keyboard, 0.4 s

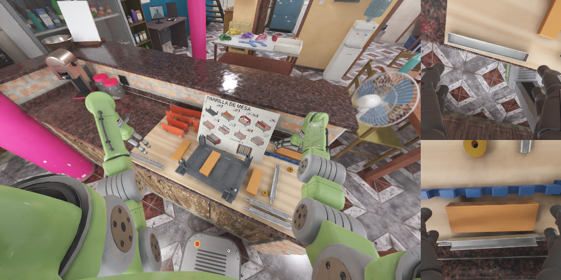R 477 692 465, 0 100 0, -90 0 43, 126, tips 18 -87 138, 18 87 138, -18 87 138, -18 -87 138. L -380 553 403, 0 100 0, 99 0 -17, 126, tips 18 74 147, 18 -74 147, -18 -74 147, -18 74 147. Base. Camera 1667, 0 78 63, 100 0 0

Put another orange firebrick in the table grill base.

R> f25 w2 q1
